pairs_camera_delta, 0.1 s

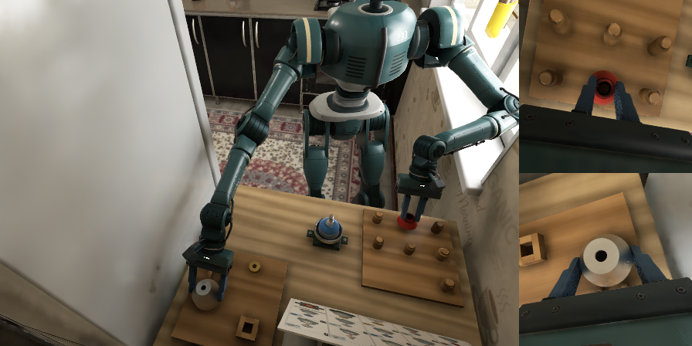R -140 312 787, -14 97 18, -95 -18 24, 72. L 446 127 882, -7 94 35, -96 -15 22, 27. Base. Camera 820, -6 -68 -73

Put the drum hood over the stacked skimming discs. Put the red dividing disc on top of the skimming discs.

R: position x=+3 y=-21 z=-19 rotation rx=+0.0 ry=-0.3 rz=-0.4 grip=-6 | L: position x=-21 y=-16 z=-18 rotation rx=+0.1 ry=+1.4 rz=+1.5 grip=-6 | base forward=+0 left=+0 turn_left=+0.0
